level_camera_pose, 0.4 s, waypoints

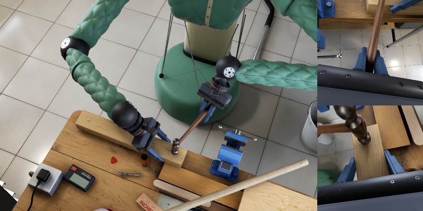R 8 1268 586, 62 74 -26, -39 0 -92, 64. L 156 1247 707, -38 79 -48, -79 0 62, 17. Camera 1300, -1 85 52, 100 1 0
R502817397562574474461500408064 L539812427462579452421500562017

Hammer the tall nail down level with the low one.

R502817397561574474461500408054 L538800426456570444421500562000
